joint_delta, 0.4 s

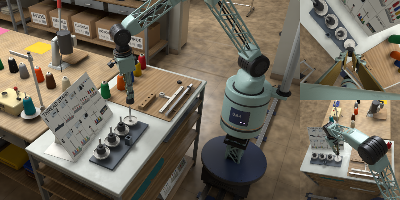R joints 39 34 87 0 66 5, 644 -499 226, -8 6 -99, -69 -72 1, 19. Torso joints 67. Camera 1784 256 1155, -71 -40 -58, -48 88 0

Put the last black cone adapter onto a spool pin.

R499507513505470495482
